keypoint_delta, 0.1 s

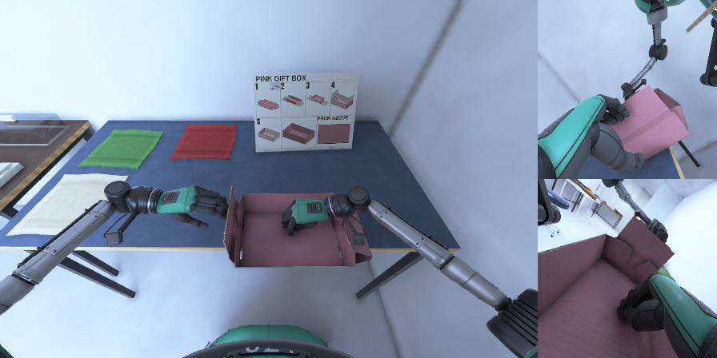R 65 560 294, -37 93 1, -93 -37 0, 0, tips 15 54 119, 24 46 124, 4 49 124, -13 51 122, -27 53 109. L -145 467 275, 65 76 0, -76 65 0, 66, tips 15 -6 125, 21 -87 125, 4 -87 125, -13 -87 122, -27 -90 109. Base. Head 0 44. Camera 575, 0 74 67, 100 0 0

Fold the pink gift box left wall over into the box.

R501505500499501499499501499t503513494i496492496m501494497r500501500l500501500 L517498500493503500502499500t500500500i500500500m500500500r500500500l500500500 B500500500 E501499
